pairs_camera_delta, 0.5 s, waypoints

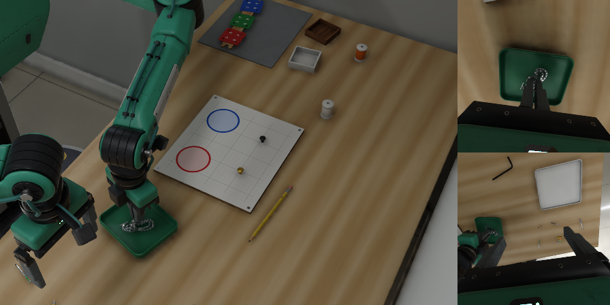R -259 157 984, 0 66 76, -55 63 -55, 110. L -189 127 1289, 0 65 76, 68 56 -48, 4. Camera 1090, 0 -66 -75

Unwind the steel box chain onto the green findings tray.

R: position x=+0 y=+0 z=+0 rotation rx=-0.1 ry=+0.0 rz=+0.0 | L: position x=-2 y=+11 z=+12 rotation rx=-0.1 ry=+0.0 rz=+0.0 grip=-4
